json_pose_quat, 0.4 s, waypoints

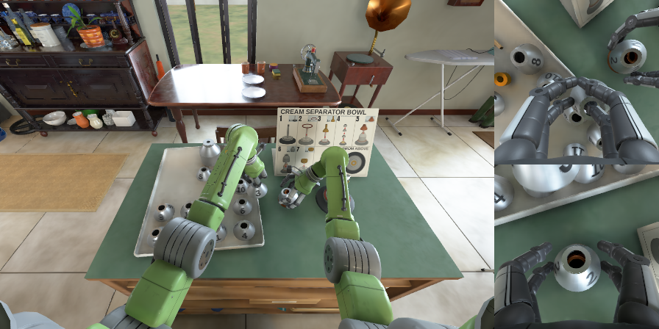R 597 -159 35, 9 49 -87, 98 -20 -1, 68, tips 18 -44 146, 18 39 147, -18 46 147, -18 -45 147. L 620 -33 104, 21 -18 -96, -65 -76 0, 0, tips 18 8 146, 18 -5 146, -18 -10 146, -18 6 146. Base. Camera 115 -2 706, 70 0 -72, 0 -100 0
{"right": {"position": [0.597, -0.159, 0.035], "rotation": [0.166, -0.749, -0.611, -0.195], "gripper": 0.068, "thumb": [0.018, -0.044, 0.146], "index": [0.018, 0.039, 0.147], "middle": [-0.018, 0.046, 0.147], "ring": [-0.018, -0.045, 0.147]}, "left": {"position": [0.620, -0.033, 0.104], "rotation": [0.048, 0.928, -0.344, 0.132], "gripper": 0.000, "thumb": [0.018, 0.008, 0.146], "index": [0.018, -0.005, 0.146], "middle": [-0.018, -0.010, 0.146], "ring": [-0.018, 0.006, 0.146]}, "base": [0.000, 0.000, 0.000]}

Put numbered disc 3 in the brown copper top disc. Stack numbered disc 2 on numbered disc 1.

{"right": {"position": [0.597, -0.159, 0.085], "rotation": [0.160, -0.766, -0.587, -0.206], "gripper": 0.070, "thumb": [0.018, -0.043, 0.147], "index": [0.018, 0.043, 0.147], "middle": [-0.018, 0.042, 0.147], "ring": [-0.018, -0.042, 0.147]}, "left": {"thumb": [0.018, 0.005, 0.145], "index": [0.018, -0.002, 0.145], "middle": [-0.018, -0.008, 0.145], "ring": [-0.018, 0.004, 0.145]}}
